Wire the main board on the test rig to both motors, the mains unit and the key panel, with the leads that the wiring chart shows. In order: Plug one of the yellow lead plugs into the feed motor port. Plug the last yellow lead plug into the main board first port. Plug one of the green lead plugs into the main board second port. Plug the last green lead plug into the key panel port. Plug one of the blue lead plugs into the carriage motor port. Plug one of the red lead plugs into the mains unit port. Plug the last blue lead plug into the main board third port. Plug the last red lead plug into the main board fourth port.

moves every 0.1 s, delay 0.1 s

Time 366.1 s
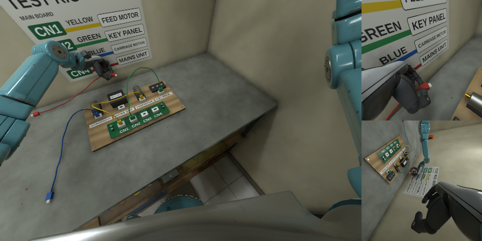C556 R533519375490571570401500485016t517525607i517568608m507544574e589533307 L416591378539592505510501401005t518468607i518441609m506455563e400555280

L502483492499516512500
L502485490500516512500
L502486488501516512500
L503486487502515512500
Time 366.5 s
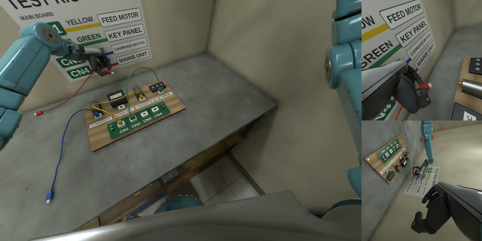C556 R533519375490571570401500485016t517525607i517568608m507544574e589533307 L416585374522597497487500401005t518468607i518441609m506455563e399550281

L503487486503515511500
L503489485503516511500
L504490485503516511500m500500499
L504490484504516511500
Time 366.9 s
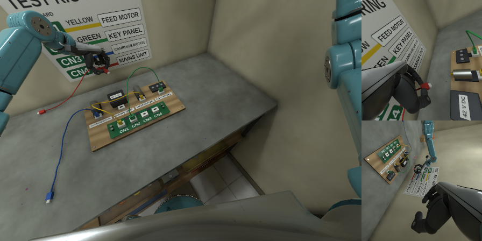C556 R533519375490571570401500485016t517525607i517568608m507544574e589533307 L417579368505600499465500406005t518468607i518441609m506455563e395549278

L504491483505516510500
L504492482505516510500t501493496e486498488
L504493482506516510500t501494496e485498487
L505493482506516509500t501493496
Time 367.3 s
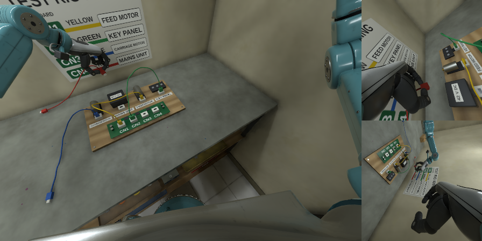C556 R533519375489571570401500485016t517525607i517568608m507544574e589533307 L418576361490599507444500417005t518468607i518441609m506455563e389549273

L505495482507515509500t500494496
L505495481508515508500
L505495481508516508500
L506496481508516508500
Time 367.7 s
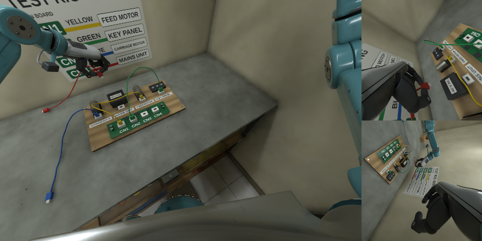C556 R533519375489571570401500485016t517525607i517568608m507544574e589533307 L420573355481596520429500429005t519468607i518441609m506455563e384549268

L507497480509515507500
L508498479510514507500
L509499477512511508500t500493496
L513500474514506509500t500494497
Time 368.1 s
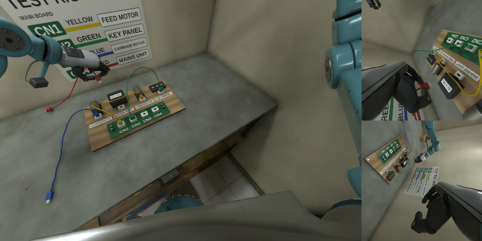C556 R533519375489571570401500485016t517525607i517568608m507544574e589533307 L423571346476588540414500448005t519468607i518441609m506455562e377551258

L516503472516502510500
L517506472517500510500t500492496i502510495
L519514475515500508500t500491495i502512494
L521525479512500506500t500489494i502513493
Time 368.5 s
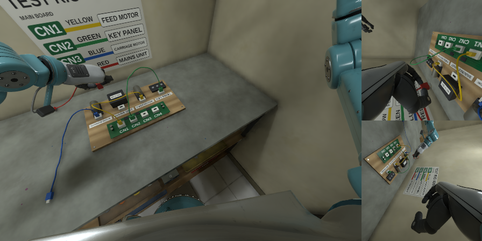C556 R533519375489571570401500485016t517525607i517568608m507544574e589533307 L429573336465572560413499451005t519468607i519441609m506455562e373554248

L518536490508500504500t501488493i502514491
L511544506t501486492i503515490
L502542520501501501500t501487493i502515491
L492533528t500489494i503513493
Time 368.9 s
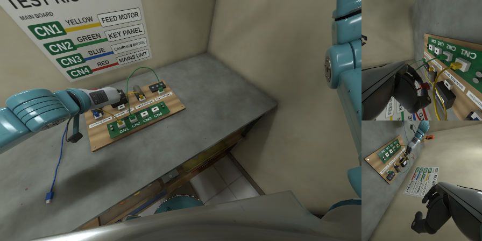C556 R533519375490571570401500485016t517525607i517568608m507544574e589533307 L435588334462565566413500451005t519468607i518441609m506455562e376564248

L489524524t500487493i503515492e505505505
L494520513t500485492i503516491e503504502
L498515504t501484491i502517489
Lt500488493i502514492
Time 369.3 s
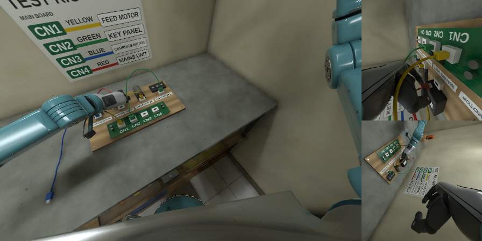C556 R533519375490571570401500485016t517525607i517568608m507544574e589533307 L432598342463564567413499452005t519468607i518441609m506455562e378566249

Lt500492496i502510495
hold
hold
hold
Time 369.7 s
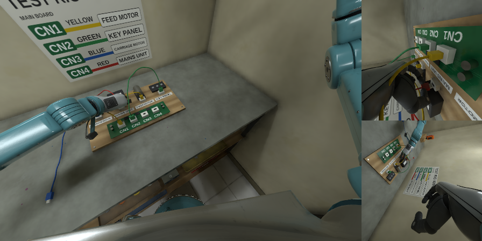C556 R533519375490571570401500485016t517525607i517568608m507544574e589533307 L432599342463564567412499452005t518468607i519441610m506455562e378567249

hold
hold
hold
Lt499492495
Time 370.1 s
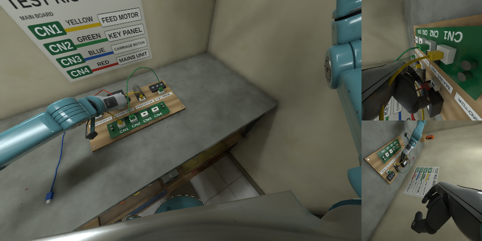C556 R533519375490571570401500485016t517525607i517568608m507544574e589533307 L432599342463564567412499452005t518468608i518441610m506455562e378567249

hold
L500501500501499500500
L500503499503499500500
L500505499504500500500
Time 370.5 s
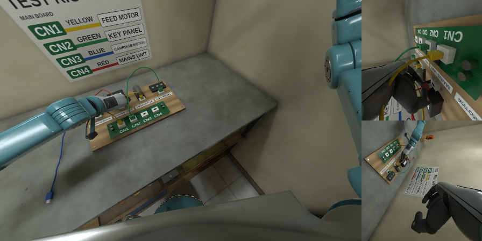C556 R533519375490571570401500485016t517525607i517568608m507544574e589533307 L432599342462564567413500451005t517468607i518441610m506455562e378567248

hold
L500502501t499493496i502511494
L500502502
L500502502
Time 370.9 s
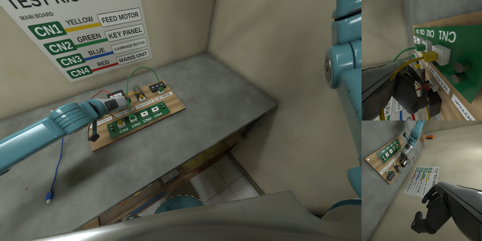C556 R533519375490571570401500485016t517525607i517568608m507544574e589533307 L432601342462562569413501451005t516468607i518441610m506455562e378569247

L500501502
L500502501501500500500
L500503500501501499500
L500504499501501498500t500492496i503512493
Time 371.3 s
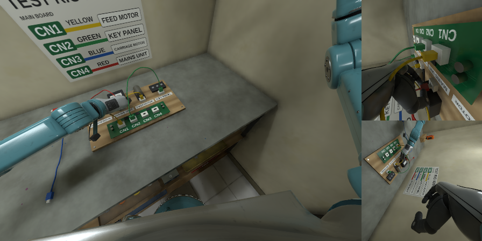C556 R533519375490571570401500485016t517525607i517568608m507544574e589533307 L432601343462561570413502451005t516468607i518441610m506455562e378569247

L500504499502495498500t500490495i503514492
L500505499501491498500t503488494
L500505499501495498500t504487493i500515491
L499505499500501498500t505485492i499516489
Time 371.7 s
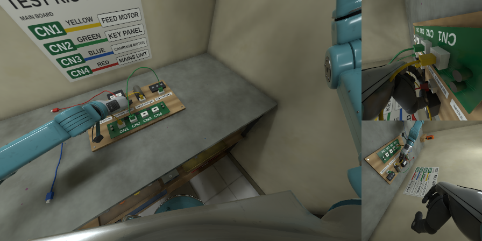C556 R533519375490571570401500485016t517525607i517568608m507544574e589533308 L432602343460561568416506446004t514467607i522442610m506455562e380572246

L499505499500502499500i500517489
hold
hold
Li503518488
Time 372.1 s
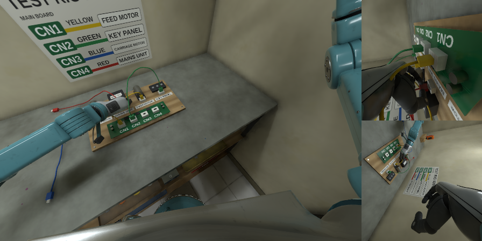C556 R533519375490571570401500485016t517525607i517568608m507544574e589533308 L432602342462561569415507448004t514467607i519441610m506455562e379572246

hold
hold
hold
hold
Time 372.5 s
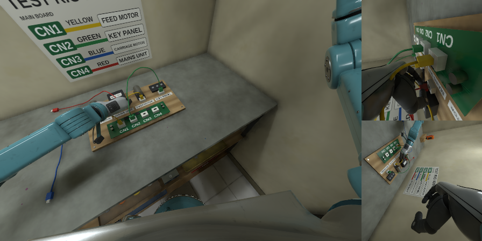C556 R533519375490571570401500485016t517525607i517568608m507544574e589533307 L432602342462561569415507448004t515467607i519441610m506455562e379572246

hold
hold
hold
hold
L499503500501500498500
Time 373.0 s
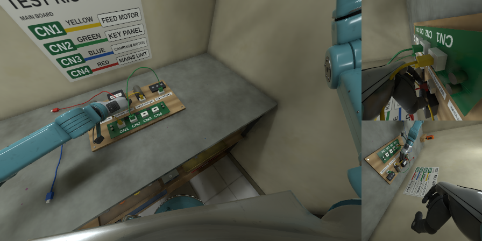C556 R533519375490571570401500485016t517525607i517568608m507544574e589533308 L432602342462561569415507448004t515467606i519441609m506455562e379572246

L498504500502500497500
L498505500502500498500
L499507500
L499509500t503486492
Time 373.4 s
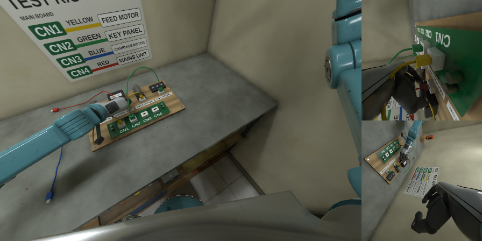C556 R533519375490571570401500485016t517525607i517568608m507544574e589533308 L432603342464560571415511448004t515467606i519441609m506455562e379573244

L499509500
L499507500
hold
hold
L499503501498501501500t501492497i501510495
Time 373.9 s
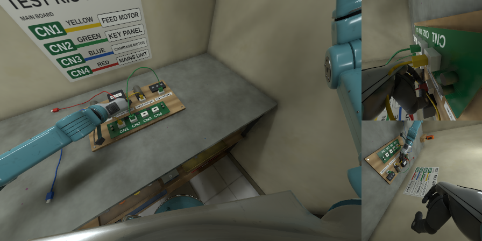C556 R533519375490571570401500485016t517525607i517568608m507544574e589533308 L432603342464560571415511448004t514467606i519441609m506455562e379573244

L499500501497502503500t501500500i500501500
Lt500501500i500499500
L499500501t500502500i501499500
Lt500503500i500498500
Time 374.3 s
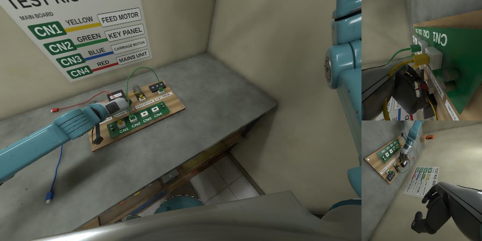C556 R533519375490571570401500485016t517525607i517568608m507544574e589533307 L432603342464561570414507449006t514468607i518439610m506455562e379571245

L500499500t500503500i500498500
L503493494t501507501i499492498m500501504
L506485487t502504500i499494498m500501506
L511480480t502501500m500500506
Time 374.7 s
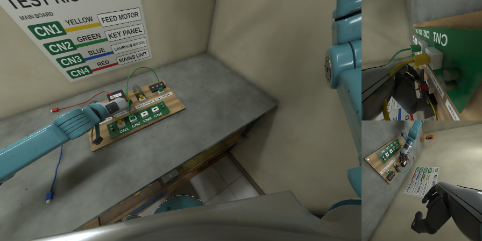C556 R533519375490571570401500485016t517525607i517568608m507544574e589533307 L432602341463561570414507449012t514472607i518436609m506456563e379571244

L513476475t502499499i500500499m500500506
L513469475i500501500m500500505
L511461479m500500504
L506452487
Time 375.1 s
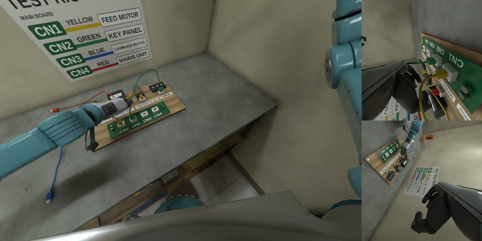C556 R533519375490571570401500485016t517525607i517568608m507544574e589533307 L437592332464561571414507449014t517474606i518433608m506456572e376568243

L501447493499500500500e494473514
L489448494493500497500m500500501
L477451492487499495500
L469453490483499493500
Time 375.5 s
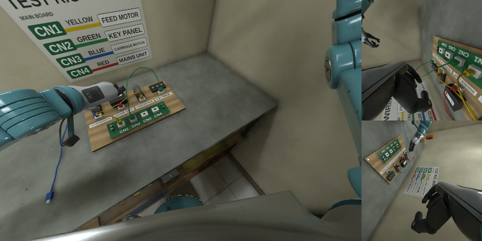C556 R533519375490571570401500485016t517525607i517568608m507544574e589533307 L436569327465566567414506449014t517474606i518433608m506456574e372553246

L467454489482499492500
L466455489481498491500
L466456490481498491500
L469459491483498492500
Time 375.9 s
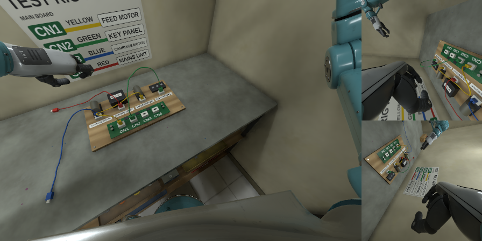C556 R533519375490571570401500485016t517525607i517568608m507544574e589533307 L422550321472584546416502446014t517474606i518433608m506456574e369541244

L474465492486498493500
L484480495491499496500
L494493499
hold
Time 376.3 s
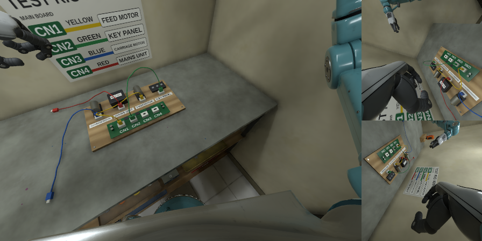C556 R533519375490571570401500485016t517525607i517568608m507544574e589533307 L414539318479593531417500445014t517474606i518433608m506456574e370537247

L500500501500499500500
hold
L500501500
B499503503
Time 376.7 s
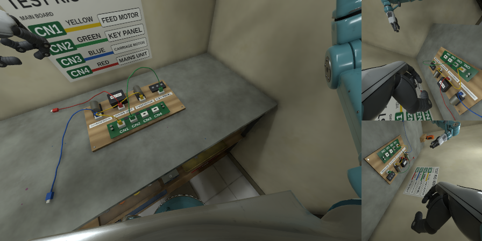C556 R533519375490571570401500485016t517525607i517568608m507544574e589533307 L414539318479593531417500444014t517474606i518433608m506456574e370537247

B495512513
B489524526
B483536538
B479545548
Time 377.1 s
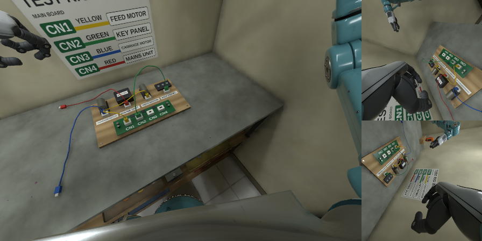C556 R533519375489571570401500485016t517525607i517568608m507544574e584533307 L414539318479593531417499444014t517474606i518433608m506456574e367537243

B476551555
B474554559
B474554559
B475551556
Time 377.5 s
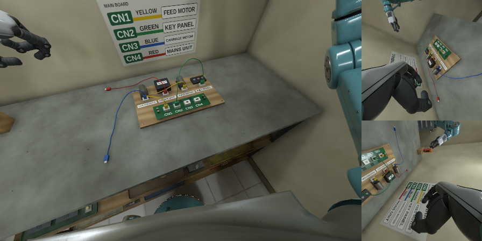C556 R533519375490571570401500485016t517525607i517568608m507544574e584533307 L414539318479593531417500444014t517474606i518433608m506456574e366537242

B478545549
B483536540
B488526528
B494514515
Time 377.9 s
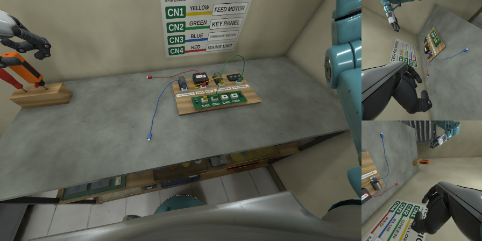C556 R533519375490571570401500485016t517525607i517568608m507544574e588533308 L414539318479593531417500444014t517474606i518433608m506456574e369538246

hold
hold
hold
hold
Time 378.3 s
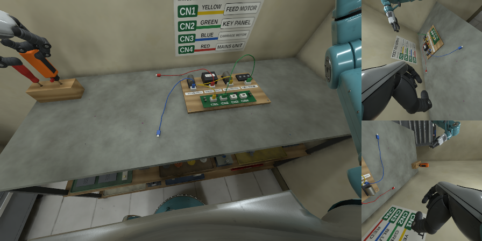C556 R533519375490571570401500485016t517525607i517568608m507544574e589533307 L414539318479593531417500444014t517474606i518433608m506456574e370537247

hold
hold
hold
R489508499494501499500
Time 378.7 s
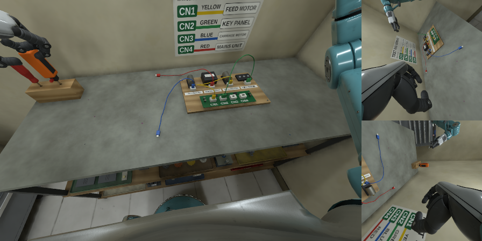C556 R533519375490571570401500485016t517525607i517568608m507544574e589533307 L414539318479593531417500444014t517474606i518433608m506456574e370537247

R477517498487502498500
R469524497483502498500
R468526495482503498500
R469527492481503498500
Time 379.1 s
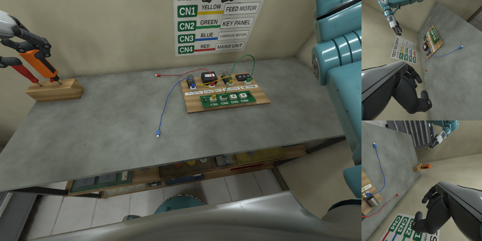C556 R524527374493583556401500488016t517525607i517568608m507544574e583532310 L414539318479593531417500444014t517474606i518433608m506456574e370537247

R470527489481503498500
R471528486481503498500
R472529484481502498500
R473528483481502499500
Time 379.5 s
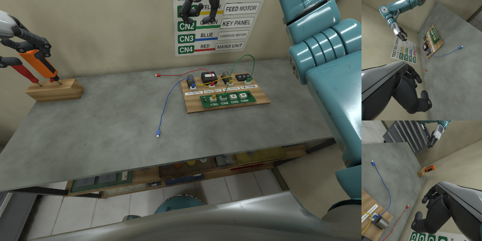C556 R510541367498596528400500492016t517525607i517568608m507544574e570534313 L414539318479593531417500444014t517474606i518433608m506456574e370537247

R474528482480503499500
R474528482480503499500
R474528481481503499500
R475528480481503499500
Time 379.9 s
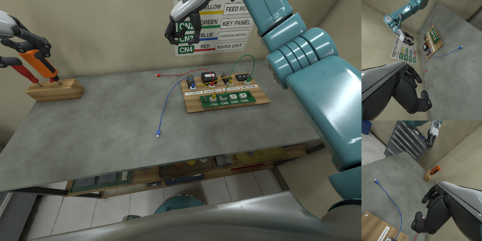C556 R499553358500600500400500497016t517525607i517568608m507544574e561538313 L414539318479593531417500444014t517474606i518433608m506456574e370537247

R476529479481503500500
R477529478481502500500
R478528477481502500500
R479528476480503500500
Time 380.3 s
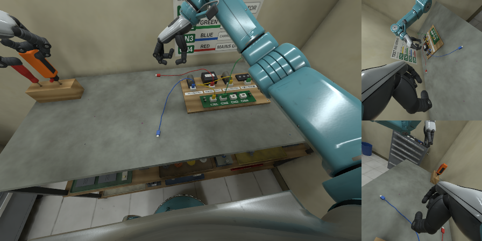C556 R489564348500596472400500500016t517525607i517568608m507544574e554545313 L414539318479593531417500444014t517474606i518433608m506456574e370537247

R480528475480503500500
R481528473481503501500
R482528472481503501500e496525494
R484529472482503501500e498526492
